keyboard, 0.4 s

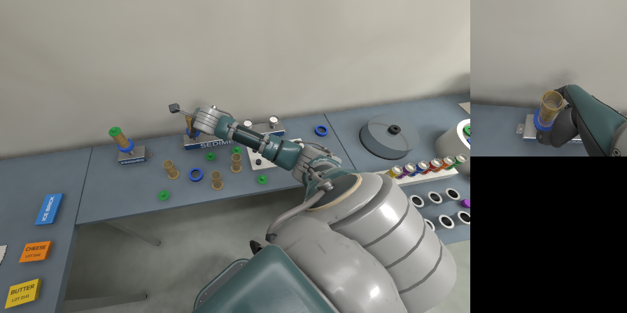R -164 614 518, -43 90 5, 12 0 99, 50, tips 14 10 124, 24 74 126, 6 76 125, -10 41 66, -21 38 59. Base. Head -38 58. Camera 710, 0 85 53, 100 0 0

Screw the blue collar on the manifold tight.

> d2 s1 e37 x19 thumb 1 18 -2 index 0 -5 -2 middle 0 -10 -2 ring 0 0 -3 little 0 1 -1
